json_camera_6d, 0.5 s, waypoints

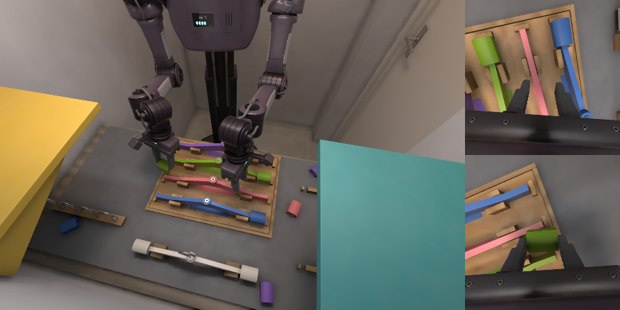R -235 25 727, -12 71 70, -87 -41 26, 47. L 24 88 662, 8 69 72, -51 65 -57, 38. Base. Camera 1595, -1 -54 -84
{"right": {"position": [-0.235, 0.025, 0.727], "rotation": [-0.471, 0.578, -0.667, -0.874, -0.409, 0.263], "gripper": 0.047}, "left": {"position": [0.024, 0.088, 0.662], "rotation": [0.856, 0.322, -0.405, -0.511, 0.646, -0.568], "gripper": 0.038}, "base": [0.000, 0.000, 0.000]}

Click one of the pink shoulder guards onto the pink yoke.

{"right": {"position": [-0.209, -0.006, 0.765], "rotation": [-0.213, 0.668, -0.713, -0.976, -0.179, 0.124], "gripper": 0.037}, "left": {"position": [0.118, 0.119, 0.660], "rotation": [0.970, -0.214, 0.118, 0.241, 0.758, -0.606], "gripper": 0.052}, "base": [0.000, 0.000, 0.000]}
